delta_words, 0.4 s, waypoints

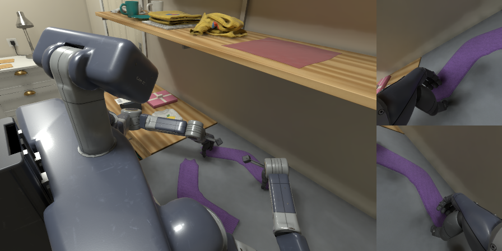R 353 679 578, 2 100 4, 51 -5 86, 42, tips 15 19 124, 21 75 125, 4 76 125, -12 76 122, -27 78 109. L 118 679 760, 3 100 4, -51 5 -86, 42, tips 15 -18 124, 21 -75 125, 4 -75 125, -12 -76 122, -27 -78 109. Base. Camera 1495, 2 57 82, 100 -4 0

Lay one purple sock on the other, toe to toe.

R right 3 down 5 away 4 tipaway 0 close 19t500505500i500493500m500492500r500491500l500491500 L right 2 down 4 away 5 tipaway 0 close 22t500494500i500509500m500508500r500509500l500509500 B500500500
